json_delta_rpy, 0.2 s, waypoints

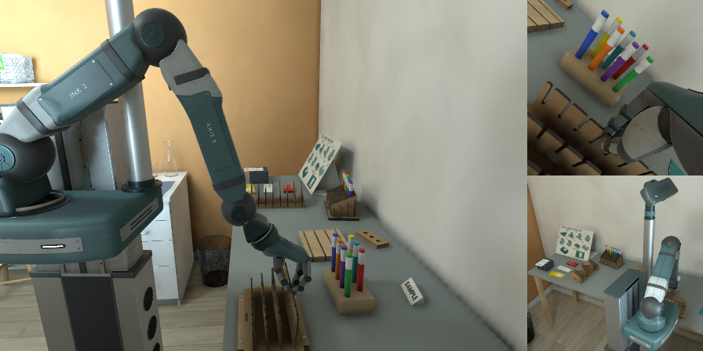R -32 513 89, -1 0 -100, -13 99 0, 0, tips 14 38 124, 21 53 126, 4 53 125. Base. Camera 636 496 534, -96 -6 -26, -5 100 -2

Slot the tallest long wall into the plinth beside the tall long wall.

{"arm": {"position": {"x": 0.6, "y": -4.5, "z": -1.2}, "rotation": {"roll": 2.2, "pitch": 0.5, "yaw": 0.0}, "thumb": {"thumb_x": 0.0, "thumb_y": 8.0, "thumb_z": -2.0}, "index": {"index_x": 0.1, "index_y": -6.8, "index_z": -3.0}, "middle": {"middle_x": 0.2, "middle_y": -3.5, "middle_z": -1.7}}, "base": {"forward": -0.1, "left": 0.0, "turn_left": 0.0}}
